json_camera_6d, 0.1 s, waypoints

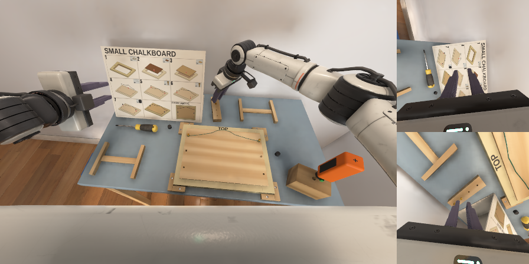R 86 -159 696, -21 34 92, -76 54 -37, 21. L -295 -129 464, 0 -43 90, 1 -90 -43, 30. Base. Head 0 57. Camera 570, 0 -55 -84
{"right": {"position": [0.086, -0.159, 0.696], "rotation": [0.615, 0.775, -0.145, -0.760, 0.536, -0.367], "gripper": 0.021}, "left": {"position": [-0.295, -0.129, 0.464], "rotation": [-1.000, -0.009, 0.001, 0.008, -0.903, -0.429], "gripper": 0.030}, "base": [0.000, 0.000, 0.000], "head": [0.002, 0.993]}

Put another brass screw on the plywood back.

{"right": {"position": [0.086, -0.160, 0.714], "rotation": [0.613, 0.777, -0.141, -0.763, 0.537, -0.359], "gripper": 0.021}, "left": {"position": [-0.295, -0.129, 0.464], "rotation": [-1.000, -0.003, 0.006, 0.000, -0.901, -0.433], "gripper": 0.030}, "base": [0.000, 0.000, 0.000], "head": [0.002, 0.992]}
